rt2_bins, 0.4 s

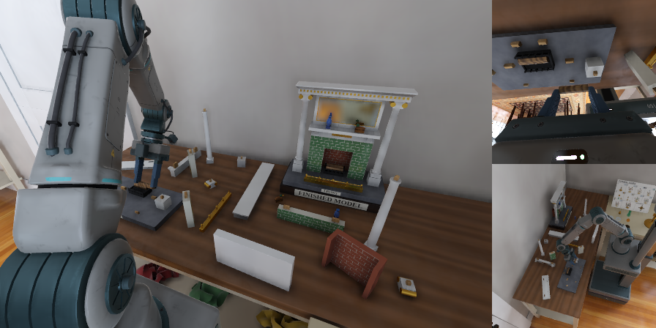R 419 259 103, -50 0 -86, -2 -100 1, 55. Base. Camera -16 -258 525, 79 33 -52, 37 -93 -2

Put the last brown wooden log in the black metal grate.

0 129 171 110 129 128 126 151 128 128 128
